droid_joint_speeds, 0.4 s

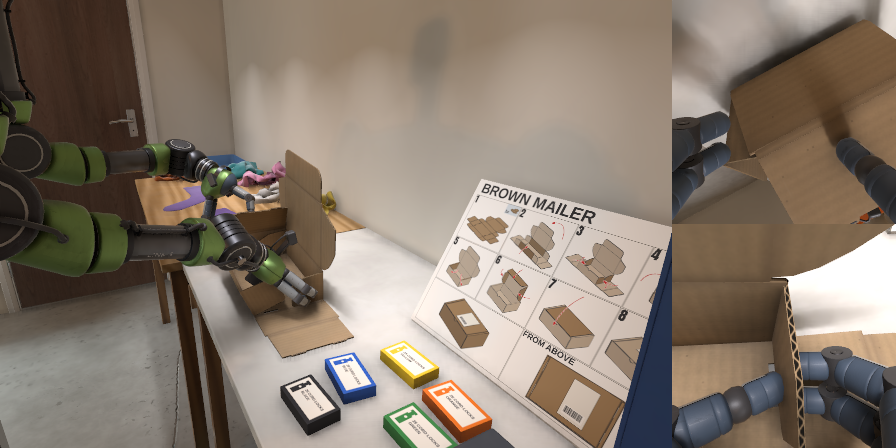R joints -21 -11 84 32 -24 78, 507 -95 802, 69 -20 -70, -17 -98 11, 0, tips 0 -7 126, 12 8 130, -12 6 130. L joints 19 -10 96 70 -72 120, 448 159 893, 8 -59 -80, 79 -45 42, 71, tips 0 44 145, 12 -44 146, -12 -44 147. Torso joints 737. Base. Camera 139 -773 1222, 51 80 -32, 84 -54 -1

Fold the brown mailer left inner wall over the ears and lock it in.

[0.06, 0.05, 0.13, -0.17, -0.36, 0.31, 1.00, 0.000, 0.000, 0.000, 0.000, 0.000, 0.000, 0.000, 0.000, 0.000, -0.37, -0.43, 0.33, -0.35, 0.75, 0.42, 0.41, 0.000, 0.003, 0.000, 0.000, 0.000, 0.000, 0.000, 0.000, 0.000, 0.000, 0.000, 0.000, 0.000]
